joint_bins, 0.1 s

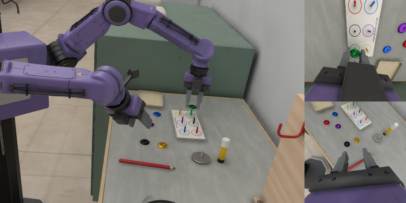R joints 114 -12 70 55 136 59 -82, 503 264 977, -4 67 -74, 90 34 26, 46. L joints 145 20 -47 80 44 -76 -88, 435 600 911, 7 -8 -99, -77 -64 0, 31. Torso joints 626. Camera 1080 -290 1451, -62 64 -45, 67 73 11

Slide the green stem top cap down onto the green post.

128 128 128 128 128 128 128 125 128 128 128 129 128 129 127 1 128
